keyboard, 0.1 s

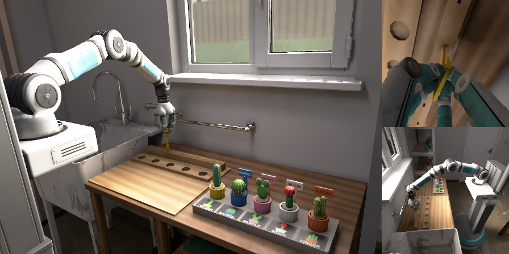R -156 455 1394, 0 100 0, 95 0 31, 7, tips 0 -16 146, 8 -3 150, 3 7 148, -7 8 148, -15 -6 146. Base. Camera 1383, -2 31 95, 100 7 0

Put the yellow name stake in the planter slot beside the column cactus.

> d6 r14 s10 x7
